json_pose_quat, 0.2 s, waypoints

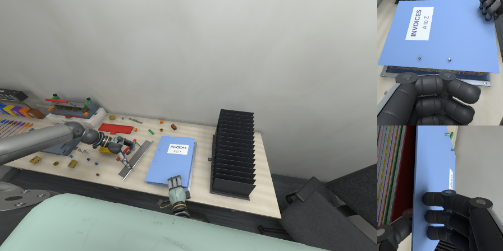R 334 126 97, 87 37 -32, 24 24 94, 0, tips 0 -23 144, 23 -11 130, 0 -11 128, -23 -11 126. L 419 365 154, 15 -76 -64, -99 -8 -14, 55, tips 0 94 133, 23 22 98, 0 22 98, -23 22 98. Base. Head 10 50. Camera 128 17 797, 63 11 -77, 17 -98 0
{"right": {"position": [0.334, 0.126, 0.097], "rotation": [0.354, 0.404, 0.705, 0.463], "gripper": 0.000, "thumb": [0.000, -0.023, 0.144], "index": [0.023, -0.011, 0.130], "middle": [0.000, -0.011, 0.128], "ring": [-0.023, -0.011, 0.126]}, "left": {"position": [0.419, 0.365, 0.154], "rotation": [0.241, 0.644, -0.635, 0.351], "gripper": 0.055, "thumb": [0.000, 0.094, 0.133], "index": [0.023, 0.022, 0.098], "middle": [0.000, 0.022, 0.098], "ring": [-0.023, 0.022, 0.098]}, "base": [0.000, 0.000, 0.000], "head": [0.176, 0.872]}

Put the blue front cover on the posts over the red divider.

{"right": {"position": [0.334, 0.126, 0.093], "rotation": [0.358, 0.406, 0.703, 0.461], "thumb": [0.000, 0.008, 0.128], "index": [0.023, -0.018, 0.124], "middle": [0.000, -0.019, 0.122], "ring": [-0.023, -0.019, 0.119]}, "left": {"position": [0.420, 0.365, 0.153], "rotation": [0.240, 0.644, -0.636, 0.351], "gripper": 0.054}, "head": [0.172, 0.868]}
